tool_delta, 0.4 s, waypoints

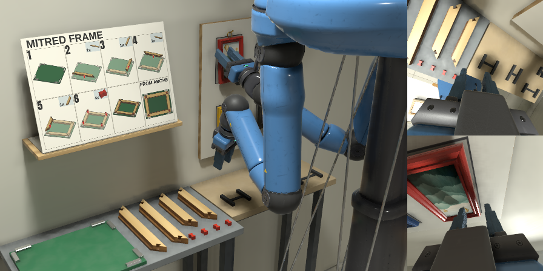R 76 462 1723, -53 -36 77, -82 0 -57, 40. L 70 757 1521, -13 94 31, 61 -17 77, 36. Camera 946, 1 40 92, 100 -1 0

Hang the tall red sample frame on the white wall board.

R482494449500500500500 L500500500
